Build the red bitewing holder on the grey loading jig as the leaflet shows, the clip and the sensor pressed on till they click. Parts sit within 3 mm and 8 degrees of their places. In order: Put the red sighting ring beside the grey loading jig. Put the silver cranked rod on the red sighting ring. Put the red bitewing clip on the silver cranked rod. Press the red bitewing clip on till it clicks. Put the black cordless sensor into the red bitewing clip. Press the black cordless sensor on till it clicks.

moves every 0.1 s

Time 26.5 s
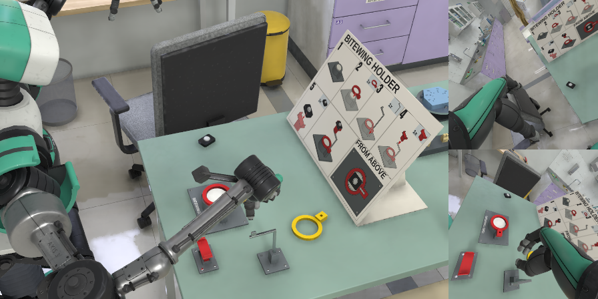C542 R510711432500600500511500599015t515532624i524561625m506562625r490540566l479539559e444681361 L439661550500600501409500459096t515512623i521394624m504394625r487393622l472396602e375667589

R515490482499471500500e520481519
R515490482500474500500e518483519
R514492482500481500500
R511496485499489499500
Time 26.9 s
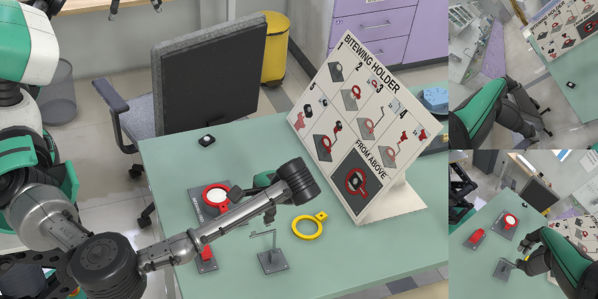C542 R516707425500600501474499597015t515532624i524562625m506562625r490540566l479539559e452674368 L439661550499600501409500459096t515512623i521394624m504394625r487393622l472396602e375667589

R506503491
R502506496499499500500
R501505499
hold
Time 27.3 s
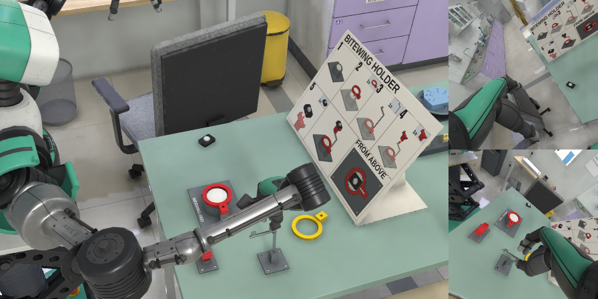C542 R518709422500600500470500595015t515532624i524562625m506562625r490540566l479539559e453674370 L439661549500600501409500459096t515512623i521394624m504394625r487393622l472396602e375667589

R500501501
hold
hold
R499506500
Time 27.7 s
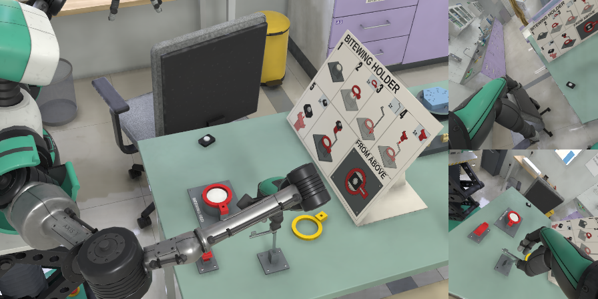C542 R518709422500600500470500595015t515532624i524562625m506562625r490540566l479539559e453674370 L439661550499600501409500459096t515512623i521394624m504394625r487393622l472396602e375667589

R498513500501499500500
R498515500
R499513500
R500508500
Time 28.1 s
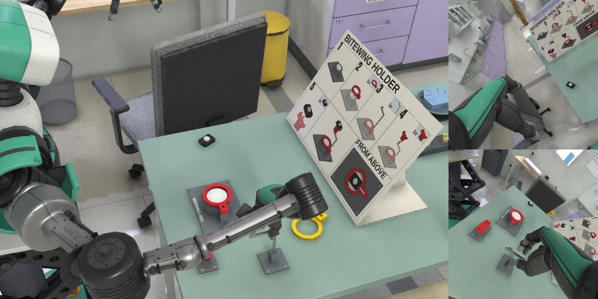C542 R517715423500600500469500595015t515532624i524562625m506562625r490540566l479539559e453676369 L439661549499600501409500459096t515512623i521394624m504394625r487393622l472396602e375667589

hold
hold
Rt500504500i500498500m500497500
Rt500506500i500496500m500495500
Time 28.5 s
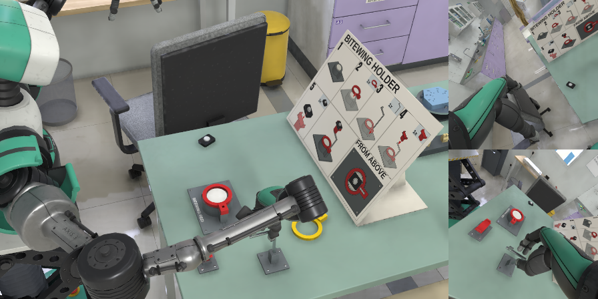C542 R517716423500600500469500595012t515533625i524561625m506560625r490540566l479539559e453676369 L439661550499600501409500459096t515512623i521394624m504394625r487393622l472396602e375667589

Rt500506500i500496500m500495500
Rt500505500i500496500m500495500
Rt500505500i500496500m500495500
Rt500505500i500495500m500494500
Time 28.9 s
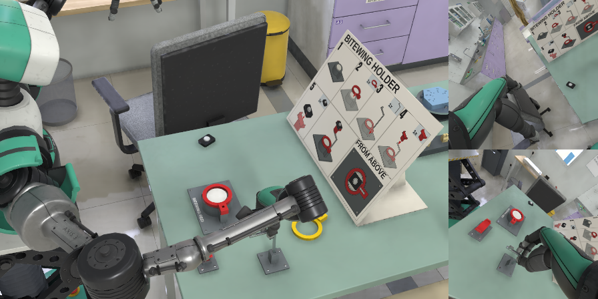C542 R517716423500600500469500595003t515538625i524556626m506555626r490540566l479539559e453676369 L439661550499600501409500459096t515512623i521394624m504394625r487393622l472396602e375667589

Rt500500499i500495500m500500499
Rt500507498i499499499m500497498
Rt501512496i499498498m499496497r500500497l500500498
Rt501513496l501500497
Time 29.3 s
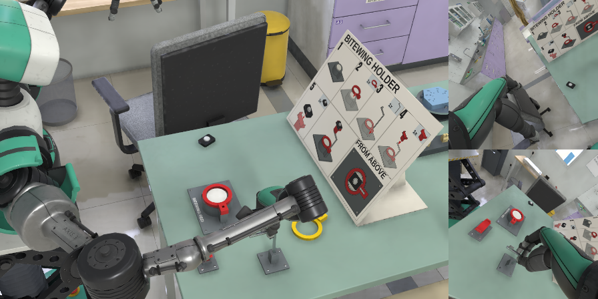C542 R517716423500600500469500595001t515539625i524556625m506555625r490540564l479539558e453676369 L439661550499600501409500459096t515512623i521394624m504394625r487393622l472396602e375667589

Rt501511497i499496499m499495498r500500497
Rt501510497r500500497l501501498
Rr500500497l500500498
Ri499495498r500500497l500500498
